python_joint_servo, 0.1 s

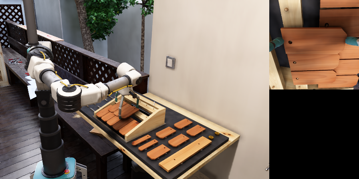R joints 69 65 -69 101 -84 80 34, 498 -219 123, 6 34 -94, -100 1 -5, 148, tips 0 -76 200, 68 38 199, -75 43 199. Torso joints 411. Base. Camera 294 -1411 764, 20 90 -39, 98 -20 3
arm.servo_j([1.207, 1.130, -1.196, 1.766, -1.474, 1.393, 0.588])
arm.gripper.move(0.148)
arm.move_thumb(0.000, -0.076, 0.200)
arm.move_index(0.068, 0.038, 0.199)
arm.move_middle(-0.075, 0.043, 0.199)
torso.move(0.411)
base.move(0.000, 0.000, 0.000)

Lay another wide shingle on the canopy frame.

arm.servo_j([1.196, 1.126, -1.200, 1.760, -1.480, 1.379, 0.582])
arm.gripper.move(0.133)
arm.move_thumb(0.000, -0.070, 0.201)
arm.move_index(0.059, 0.029, 0.200)
arm.move_middle(-0.075, 0.044, 0.200)
